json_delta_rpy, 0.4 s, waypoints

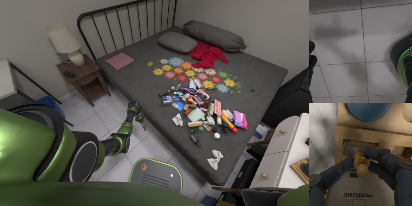R 228 -935 327, 11 -3 -99, 69 72 5, 14, tips 0 -16 144, 12 14 146, -12 15 146. L 483 246 -7, 5 0 -100, -69 -73 -3, 126, tips 0 75 145, 12 -74 147, -12 -74 147. Base. Camera 102 15 947, 55 14 -82, 25 -97 0

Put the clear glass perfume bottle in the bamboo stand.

{"right": {"position": {"x": 0.0, "y": 0.0, "z": -12.0}, "rotation": {"roll": -0.1, "pitch": 0.3, "yaw": -0.1}, "grip": 0.00, "thumb": {"thumb_x": 0.0, "thumb_y": 15.2, "thumb_z": -6.1}, "index": {"index_x": 0.0, "index_y": -14.0, "index_z": -6.1}, "middle": {"middle_x": 0.0, "middle_y": -15.7, "middle_z": -6.8}}, "left": {"position": {"x": -0.5, "y": 0.6, "z": 0.4}, "rotation": {"roll": -0.1, "pitch": -0.1, "yaw": 0.0}}}
